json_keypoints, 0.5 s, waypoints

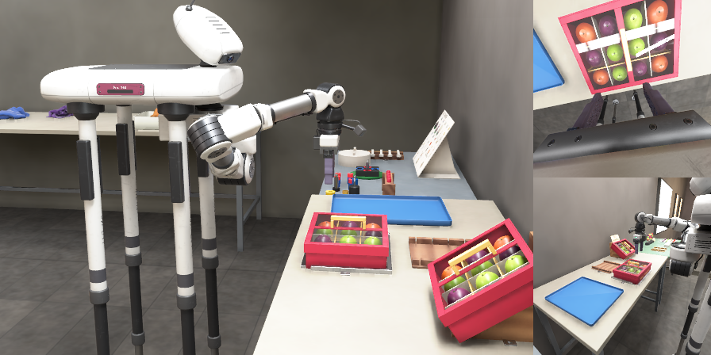R 530 -124 1061, 1 0 -100, -3 -100 0, 70. Base. Camera 595 -1858 1481, -13 96 -24, 99 14 -1
{"arm": {"points": [529.6, -124.2, 1181.2, 531.4, -79.3, 1061.1, 529.0, -169.7, 1061.3]}, "base": [0.0, 0.0, 0.000]}

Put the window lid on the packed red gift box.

{"arm": {"points": [524.1, -122.6, 1185.2, 525.8, -77.2, 1065.2, 523.4, -167.6, 1065.1]}, "base": [0.1, -0.2, 0.000]}
